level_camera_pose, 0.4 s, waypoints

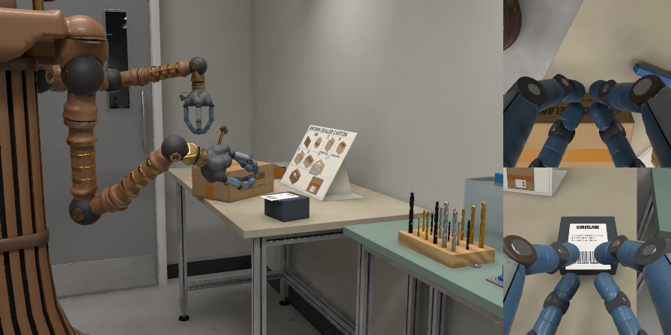R -8 304 1740, 80 37 48, 14 66 -74, 29, tips 0 -25 179, 24 0 179, 0 24 179, -25 0 179. L -235 216 2388, 0 100 0, -8 0 100, 14, tips 0 17 179, 16 0 179, 0 -17 179, -16 0 179. Base. Camera 467, 0 16 99, 100 0 0
R498576685580537548514566426029t500500500i500500500m500500500r500500500 L441554847500600500492500600014t500500500i500500500m500500500r500500500 B500500500

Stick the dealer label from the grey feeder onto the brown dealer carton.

R505594689583527549520568429030 L442554847500600500492500600014t500500501
